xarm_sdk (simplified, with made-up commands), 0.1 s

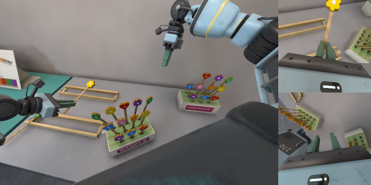R 478 -315 336, -20 30 -93, 60 -71 -36, 34. L 517 161 197, 43 -63 -65, -86 -50 -7, 9. Base. Head -21 43. Camera 97 -30 574, 68 -26 -69, -36 -93 0
right.set_servo_cartesian([478.0, -314.6, 335.6, -158.8, -2.1, 39.1])
right.set_gripper_position(266)
left.set_servo_cartesian([516.5, 160.7, 196.8, -173.5, -49.4, -64.6])
left.set_gripper_position(70)
base.move(0.0, 0.0, 0.0)
head.move(-21.2, 43.5)

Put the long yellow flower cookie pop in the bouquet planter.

right.set_servo_cartesian([486.4, -266.5, 365.1, -153.4, -4.1, 34.4])
left.set_servo_cartesian([523.6, 118.3, 221.0, -169.2, -53.9, -74.1])
left.set_gripper_position(65)
